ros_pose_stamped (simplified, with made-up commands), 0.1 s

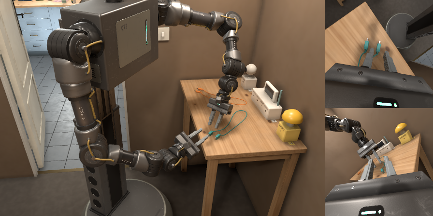R 395 106 89, 38 91 17, 87 -29 -40, 30. L 395 251 53, -10 -42 -90, -97 22 0, 29. Base. Camera 721 -839 849, -41 74 -53, 87 49 0
right_pose: {position: {x: 0.3949, y: 0.1059, z: 0.0894}, orientation: {x: -0.598, y: -0.237, z: -0.535, w: 0.548}}
right_gripper: {position: 0.0305}
left_pose: {position: {x: 0.3949, y: 0.2505, z: 0.0530}, orientation: {x: 0.608, y: -0.763, z: 0.137, w: 0.174}}
left_gripper: {position: 0.0285}
base: {forward: 0.0000, left: 0.0000, turn_left: 0.000}

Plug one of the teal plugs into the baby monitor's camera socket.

right_pose: {position: {x: 0.3950, y: 0.1059, z: 0.0893}, orientation: {x: -0.598, y: -0.237, z: -0.535, w: 0.548}}
left_pose: {position: {x: 0.3944, y: 0.2448, z: 0.0278}, orientation: {x: 0.611, y: -0.760, z: 0.137, w: 0.173}}
base: {forward: -0.0001, left: 0.0000, turn_left: 0.000}
